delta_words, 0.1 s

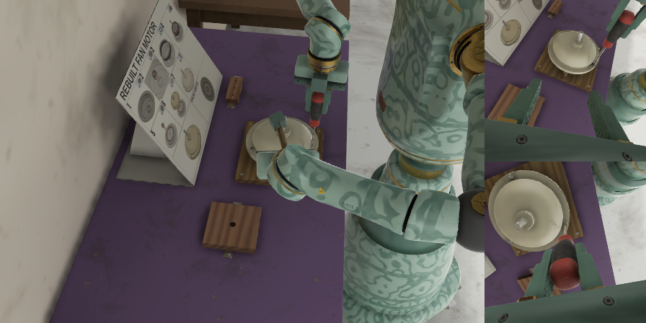R 173 870 982, -1 100 0, 97 0 -23, 26. L 82 832 783, -3 64 76, 100 -1 4, 60. Base. Camera 1090, 0 73 68, 100 0 0

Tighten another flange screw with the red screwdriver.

R left 1 tipaway 1 ccw 30 close 26 L right 0 tipaway 0 B500500500
